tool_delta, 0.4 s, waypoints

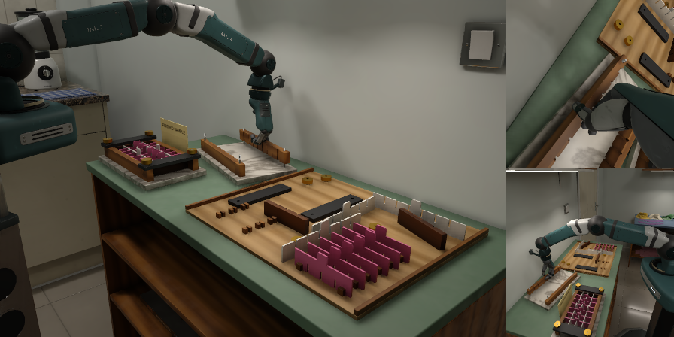R 5 368 1321, -33 81 48, 29 57 -77, 0, tips 49 58 112, 18 45 119, 5 40 110. Base. Camera 1254, 0 33 94, 100 1 0

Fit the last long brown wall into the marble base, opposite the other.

R501506508500500500500t492505499i501495497m500500500
